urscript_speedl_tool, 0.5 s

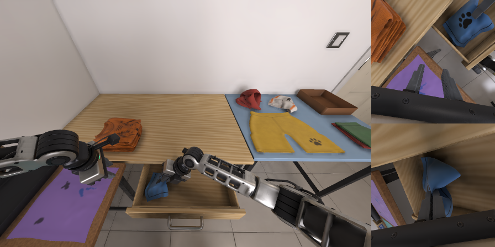R -92 548 241, -57 82 0, 82 57 -1, 3. L -270 417 217, 0 97 26, 49 22 -84, 36. Base. Head 0 42. Camera 1330, 0 67 74, 100 0 0

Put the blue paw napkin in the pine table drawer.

speedl(in_tool([0.001, 0.080, 0.016, 0.07, 0.00, 0.00]), a=5) # right
rq_move(255) # right
speedl(in_tool([0.000, 0.000, 0.000, 0.00, 0.00, 0.00]), a=5) # left
rq_move(172) # left
set_base([0.000, 0.000, 0.000])
set_head([0.00, 0.00])
